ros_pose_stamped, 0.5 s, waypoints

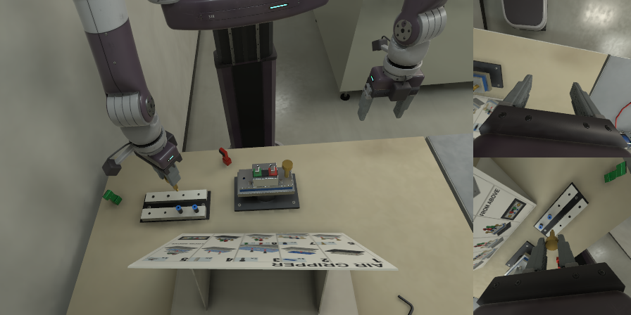R 469 -250 179, 0 -1 -100, -67 -74 1, 25. L 386 279 192, 1 0 -100, 12 99 0, 76. Base. Camera 837 -75 719, -59 -2 -81, 11 99 -10
right_pose: {position: {x: 0.4691, y: -0.2503, z: 0.1789}, orientation: {x: 0.933, y: -0.361, z: 0.002, w: 0.004}}
right_gripper: {position: 0.0247}
left_pose: {position: {x: 0.3859, y: 0.2790, z: 0.1922}, orientation: {x: 0.058, y: 0.998, z: 0.000, w: 0.003}}
left_gripper: {position: 0.0758}
base: {forward: 0.0000, left: 0.0000, turn_left: 0.000}

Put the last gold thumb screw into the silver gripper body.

right_pose: {position: {x: 0.4552, y: -0.1139, z: 0.2329}, orientation: {x: 0.997, y: -0.075, z: -0.003, w: 0.002}}
right_gripper: {position: 0.0000}
left_pose: {position: {x: 0.3859, y: 0.2793, z: 0.1922}, orientation: {x: 0.058, y: 0.998, z: 0.000, w: 0.003}}
